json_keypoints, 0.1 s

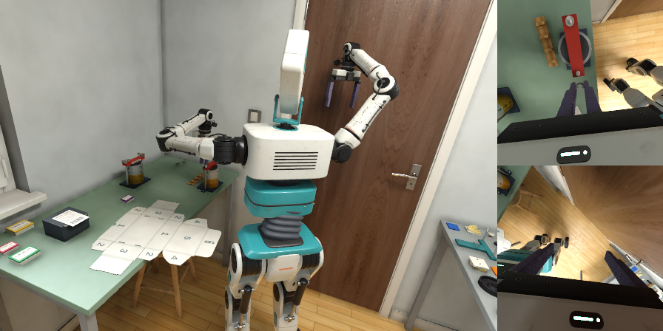R 330 -387 1358, 0 0 -100, 0 -100 0, 128. L 504 264 986, -1 0 -100, -57 -82 1, 19. Base. Camera -930 426 1566, 89 -26 -38, -24 -97 9
{"right": {"points": [330.3, -386.7, 1477.8, 330.5, -312.7, 1357.8, 330.2, -460.7, 1357.8]}, "left": {"points": [505.8, 263.9, 1106.3, 493.0, 247.5, 986.5, 515.4, 279.5, 986.1]}, "base": [0.0, 0.0, 0.000]}

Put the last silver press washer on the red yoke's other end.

{"right": {"points": [330.1, -386.4, 1477.8, 330.3, -312.3, 1357.9, 329.9, -460.3, 1357.8]}, "left": {"points": [513.5, 259.0, 1105.3, 503.3, 244.7, 985.4, 522.3, 271.8, 985.1]}, "base": [-0.1, 0.0, 0.000]}
